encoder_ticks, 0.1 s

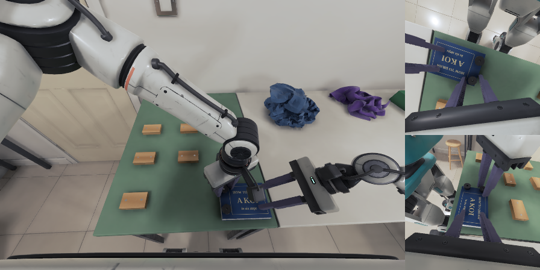R joints 67 86 -97 129 -69 43 -69, 287 -182 43, -1 68 -74, 100 2 1, 44. L joints 112 -9 -120 102 108 -54 128, 313 -69 43, 0 0 -100, -47 88 0, 38. Torso joints 325. Base. Head 0 50. Camera 147 0 510, 64 0 -77, 0 -100 0
2808,3023,949,3517,1268,2538,1265,44,3319,1947,678,3213,3272,1429,3503,38,325,0,0,2048,2048,2617

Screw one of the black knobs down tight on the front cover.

2806,3021,946,3516,1259,2538,1269,44,3339,1936,663,3213,3297,1451,3715,14,324,0,0,2048,2048,2617
